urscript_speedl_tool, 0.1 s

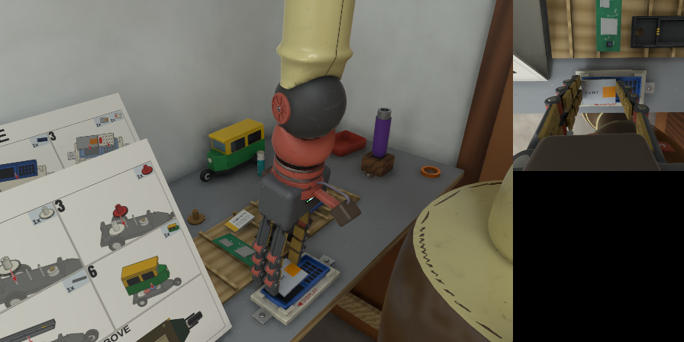R 24 431 464, -11 99 11, 68 -1 74, 58. Camera 492, -2 49 87, 100 3 0

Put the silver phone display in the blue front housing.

speedl(in_tool([0.001, 0.002, 0.029, 0.00, 0.00, 0.00]), a=5)
rq_move(152)
